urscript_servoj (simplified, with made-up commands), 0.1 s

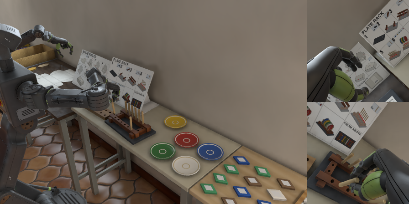R joints 95 60 -95 125 -123 75 -106, 468 -220 192, 0 0 -100, 100 -7 0, 4, tips 15 31 124, 24 52 126, 6 48 124, -10 41 60, -22 40 54. L joints 94 73 -66 116 80 -72 30, 480 290 347, 17 -5 -98, -95 25 -18, 44, tips 15 -17 124, 24 -76 126, 6 -76 125, -10 -40 66, -22 -39 59. Torso joints 474. Base. Camera -357 -1463 998, 59 64 -49, 72 -69 -3
right: servoj([1.6666, 1.0470, -1.6628, 2.1739, -2.1540, 1.3170, -1.8536])
right: rq_move(245)
right: set_thumb([0.015, 0.031, 0.124])
right: set_index([0.024, 0.052, 0.126])
right: set_middle([0.006, 0.048, 0.124])
right: set_ring([-0.010, 0.041, 0.060])
right: set_little([-0.022, 0.040, 0.054])
left: servoj([1.6397, 1.2755, -1.1592, 2.0213, 1.4027, -1.2624, 0.5243])
left: rq_move(138)
left: set_thumb([0.015, -0.017, 0.124])
left: set_index([0.024, -0.076, 0.126])
left: set_middle([0.006, -0.076, 0.125])
left: set_ring([-0.010, -0.040, 0.066])
left: set_little([-0.022, -0.039, 0.059])
set_torso([0.474])
set_base([0.000, 0.000, 0.0000])

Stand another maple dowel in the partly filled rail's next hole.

right: servoj([1.6524, 1.2002, -1.6583, 2.1458, -2.1272, 1.2251, -2.0150])
right: rq_move(255)
right: set_thumb([0.015, 0.035, 0.123])
right: set_index([0.023, 0.048, 0.124])
right: set_middle([0.006, 0.047, 0.124])
right: set_little([-0.021, 0.041, 0.054])
left: servoj([1.6399, 1.2742, -1.1596, 2.0207, 1.4016, -1.2634, 0.5244])
left: set_thumb([0.015, -0.018, 0.124])
left: set_index([0.024, -0.076, 0.125])
left: set_little([-0.021, -0.039, 0.060])
